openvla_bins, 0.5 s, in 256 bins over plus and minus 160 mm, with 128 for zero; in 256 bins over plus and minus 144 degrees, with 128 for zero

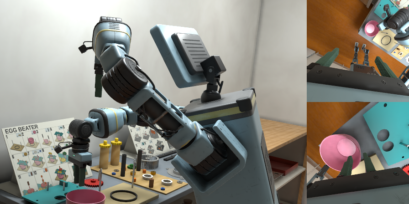R -288 310 1707, -4 99 10, -58 -11 81, 32. L -158 -35 1449, -9 98 16, 26 -13 96, 110. Base. Camera 1544, 9 -98 -16

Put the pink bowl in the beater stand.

125 135 131 128 128 128 75 128 128 128 128 128 128 255 128 128 128
